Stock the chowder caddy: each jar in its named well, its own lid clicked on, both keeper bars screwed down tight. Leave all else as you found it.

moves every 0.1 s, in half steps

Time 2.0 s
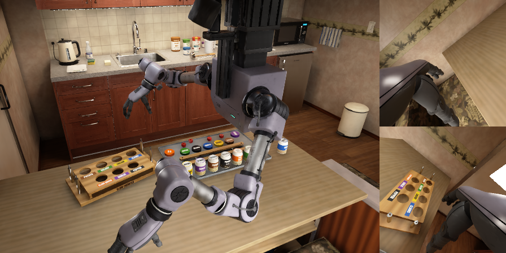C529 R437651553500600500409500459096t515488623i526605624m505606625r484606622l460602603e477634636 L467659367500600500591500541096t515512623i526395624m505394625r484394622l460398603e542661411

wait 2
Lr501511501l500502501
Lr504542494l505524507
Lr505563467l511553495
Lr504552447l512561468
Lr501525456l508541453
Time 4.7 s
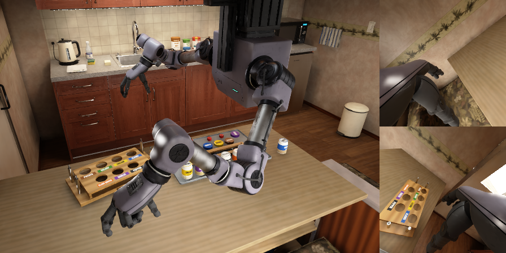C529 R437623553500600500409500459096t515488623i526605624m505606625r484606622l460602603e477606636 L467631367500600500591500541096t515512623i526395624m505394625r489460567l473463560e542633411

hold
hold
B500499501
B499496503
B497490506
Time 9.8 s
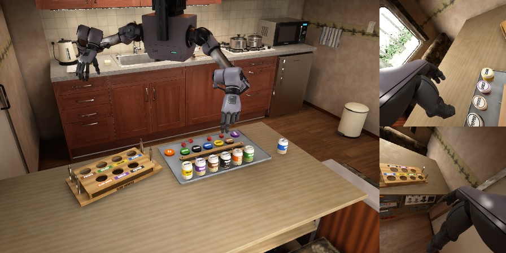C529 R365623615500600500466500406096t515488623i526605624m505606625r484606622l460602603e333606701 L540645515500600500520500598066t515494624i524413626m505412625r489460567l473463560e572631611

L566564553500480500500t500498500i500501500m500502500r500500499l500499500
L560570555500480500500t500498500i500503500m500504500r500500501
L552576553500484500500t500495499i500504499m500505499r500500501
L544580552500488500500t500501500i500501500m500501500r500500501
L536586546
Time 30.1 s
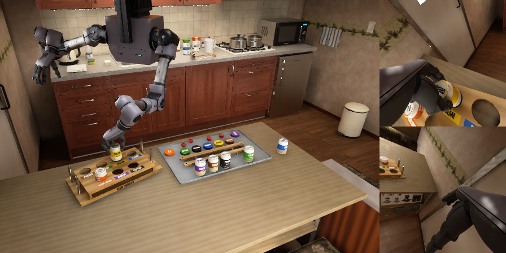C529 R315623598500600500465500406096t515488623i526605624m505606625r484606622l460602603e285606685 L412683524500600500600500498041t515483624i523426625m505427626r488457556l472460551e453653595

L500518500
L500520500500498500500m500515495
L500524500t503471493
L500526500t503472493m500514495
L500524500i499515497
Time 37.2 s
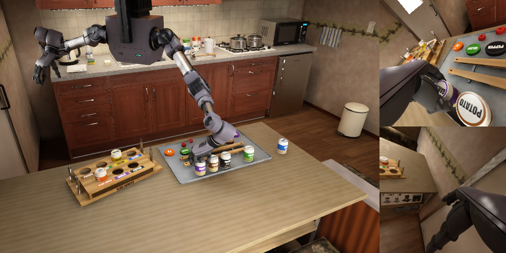C529 R316623598500600500465500406096t515488623i526605624m505606625r484606622l460602603e285606685 L514695513500600500598500481043t515483625i523424626m505426626r489460566l473462559e512628578

Lt502470491i499514496m500512495
Lt503470492i499515497r500500497l500500497
L500496500t503469491i499518496m500516495r500500497
L500480500r500500497l500500498
L501458498l500500498
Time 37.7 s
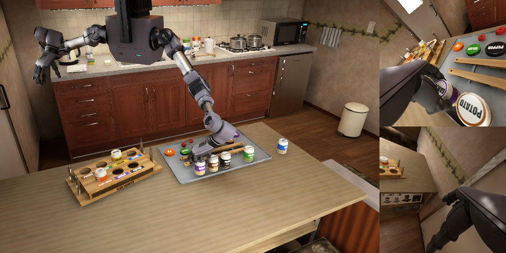C529 R315623598500600500465500406096t515488623i526605624m505606625r484606622l460602603e285606685 L513694513500600500598500481041t515481624i523425625m505425625r489460561l473462556e513628579

L501426498r500499497l500500498
L496402498
L481390498500498500500t504469491r500499497l500499498
L463398494500492500500
L444422491500480500500
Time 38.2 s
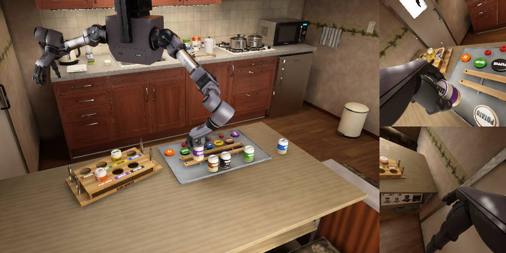C529 R316623598500600500465500406096t515488623i526605624m505606625r484606622l460602603e285606685 L510671513501600500599499484041t515481624i523425625m505426625r488459557l473462553e524623585

L430450489502468501500m500515496r500499499l500499498
L423480490501462503500
L420496487499458502500
L422506487499458502500
L418508486499458502500
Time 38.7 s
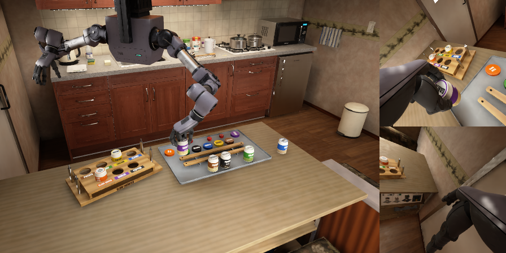C529 R316623598500600500465500406096t515488623i526605624m505606625r484606622l460602603e285606685 L491665510501600500599499516041t515481624i523425625m505426625r488458556l472461551e526626590

L420508487499460502500
L420510487500460500500
L420510487500460500500
L420508487500460500500
L420508487499458502500
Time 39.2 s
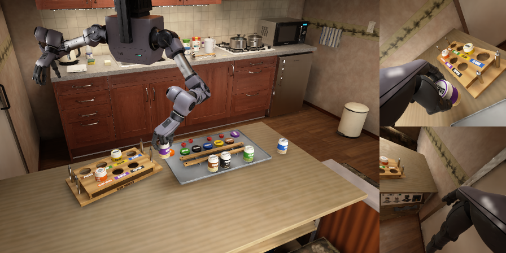C529 R316623598500600500465500406096t515488623i526605624m505606625r484606622l460602603e285606685 L470667507500600501587499550041t515481624i523425625m505426625r488458556l472461551e512640592

L420508487498458499500
L422508487498460499500
L418508486500460500500
L420508487500460500500
L418510486500458500500
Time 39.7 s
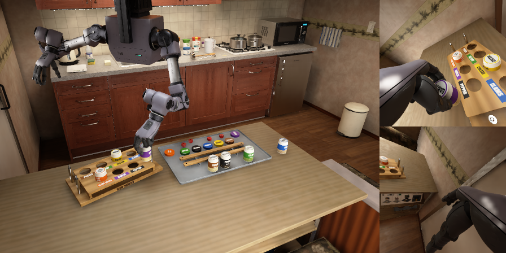C529 R316623598500600500465500406096t515488623i526605624m505606625r484606622l460602603e285606685 L450669504499600501563500578041t515481624i523425625m505426625r488458556l472461551e483652593

L417512488499458497500
L420512487499460497500
L424514488499462497500
L430516489501466498500
L432518490500476500500
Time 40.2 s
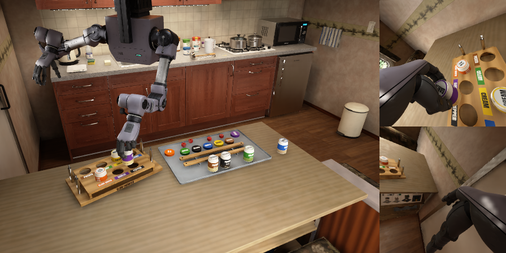C529 R316623598500600500465500406096t515488623i526605624m505606625r484606622l460602603e285606685 L430673501500600501532499595041t515481624i523425625m505426625r488458556l472461551e452653597

L438522491498488499500
L457530493
L471536495
L486532498500500500500
L496520500
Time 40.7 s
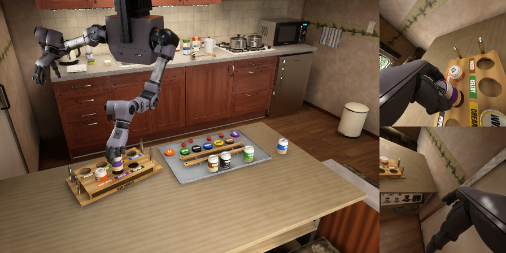C529 R316623598500600500465500406096t515488623i526605624m505606625r484606622l460602603e285606685 L419680499500600500527500596041t515481624i523425625m505426625r488458556l472461551e443651598

L500508500
hold
hold
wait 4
L500502500
L500506500
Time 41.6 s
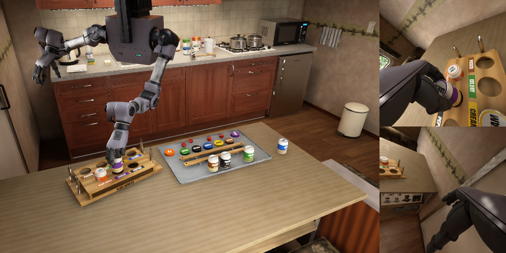C529 R316623598500600500465500406096t515488623i526605624m505606625r484606622l460602603e285606685 L419681499500600500527500596041t515481624i523425625m505426625r488458556l472461551e443652599

L499510502
L500512500
L500512500
L500516500
L500522500
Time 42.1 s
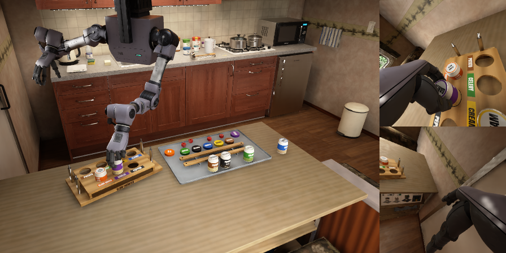C529 R316623598500600500465500406096t515488623i526605624m505606625r484606622l460602603e285606685 L419684499500600500527500596041t515481624i523425625m505426625r488458556l472461551e444652599

L500526500
L500524500
L500522500
L500518500
L500514500
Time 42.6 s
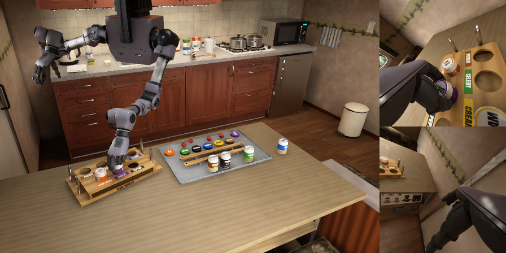C529 R316623598500600500465500406096t515488623i526605624m505606625r484606622l460602603e285606685 L419690499500600500527500596041t515481624i523425625m505426625r488458556l472461551e445653600

hold
hold
hold
Lt503476494i499513498m500512497r500499500l500499500
Lt501492499i500505500m500504499
Lt500501500i500499500m500499500r500501500l500501500
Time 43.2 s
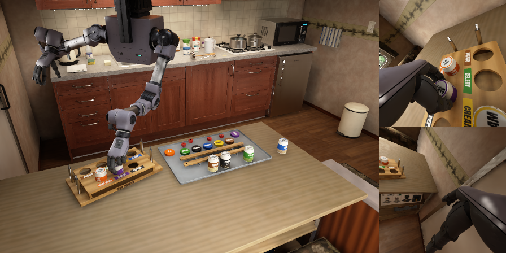C529 R316623598500600500465500406096t515488623i526605624m505606625r484606622l460602603e285606685 L419691499500600500527500596041t516481625i523424625m505425625r488457556l472460551e445653600

Lr500501500l500501500
Li500499500m500499500
Lt500500499i500499500m500499500
Lt500502500i500497500m500497500
Lt500507500i501493500m500493500r500501503l500500502
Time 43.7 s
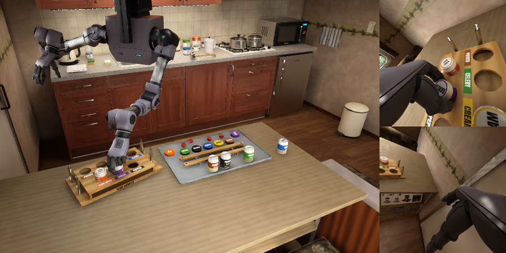C529 R316623598500600500465500406096t515488623i526605624m505606625r484606622l460602603e285606685 L419691499500600500527500596048t515485624i523421625m505422625r488458556l473461551e445653600

Lt500508500i501492500m500492500r500501505l500501505
Lt500505500i500495500m500495500r500500506l500502505
Li500499500r500501506l500501505
Li500501500r500501505l500500504
hold
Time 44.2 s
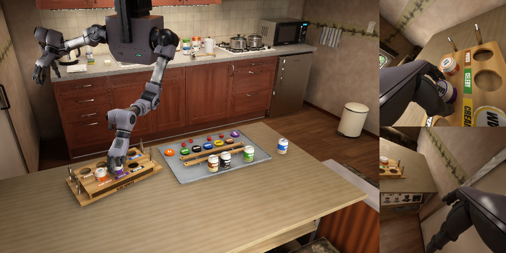C529 R316623598500600500465500406096t515488623i526605624m505606625r484606622l460602603e285606685 L419691499500600500527500596060t515491624i524415626m505416625r489460565l473462558e445653600

Li500501500
L500498500
hold
L500492500
L500474500
L503454499
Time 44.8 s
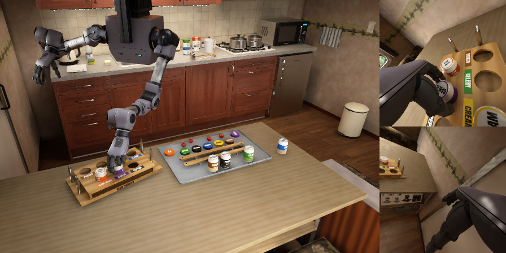C529 R316623598500600500465500406096t515488623i526605624m505606625r484606622l460602603e285606685 L419689500500600500527500596059t515491624i524416626m505416625r489460566l473462559e445653600

L518442495
L536444490500496500500
L549456485500486500500
L555472486502476501500
L564486486502468501500
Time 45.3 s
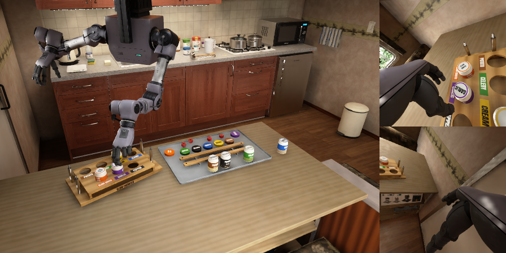C529 R315623598500600500465500406096t515488623i526605624m505606625r484606622l460602603e285606685 L428677497500600500518500598059t515491624i524416626m505416625r489460566l473462559e449652596

L571490485500462500500
L575496487501460498500
L577500488501460498500
L581502487501460498500
L579502491500460500500
